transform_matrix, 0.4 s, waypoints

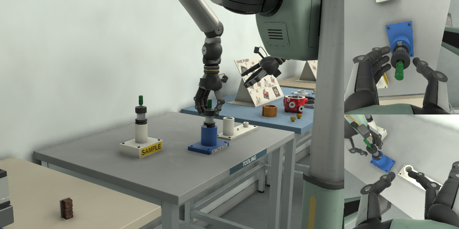R 488 -140 1100, 39 63 -67, 85 -53 0, 28, tips 0 -23 144, 23 103 129, 0 22 146, -23 102 130. L 455 71 1014, 1 1 -100, -98 -18 -1, 53, tips 0 35 145, 23 -33 147, 0 -36 147, -23 -32 147. Base. Camera -870 998 1369, 85 -48 -22, -50 -87 0
right matrix: 0.355 0.850 0.389 0.488 0.570 -0.527 0.631 -0.140 0.741 -0.002 -0.672 1.100; gripper: 0.028; thumb: 0.000 -0.023 0.144; index: 0.023 0.103 0.129; middle: 0.000 0.022 0.146; ring: -0.023 0.102 0.130
left matrix: 0.182 -0.983 0.007 0.455 -0.983 -0.182 0.006 0.071 -0.004 -0.008 -1.000 1.014; gripper: 0.053; thumb: 0.000 0.035 0.145; index: 0.023 -0.033 0.147; middle: 0.000 -0.036 0.147; ring: -0.023 -0.032 0.147
base: 0.000 0.000 0.000

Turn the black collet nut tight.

right matrix: 0.355 0.850 0.389 0.488 0.571 -0.526 0.630 -0.140 0.740 -0.001 -0.673 1.100; index: 0.023 0.102 0.130
left matrix: 0.863 -0.505 0.007 0.457 -0.505 -0.863 0.006 0.070 0.003 -0.009 -1.000 1.014; gripper: 0.051; thumb: 0.000 0.036 0.145; middle: 0.000 -0.035 0.147; ring: -0.023 -0.033 0.147
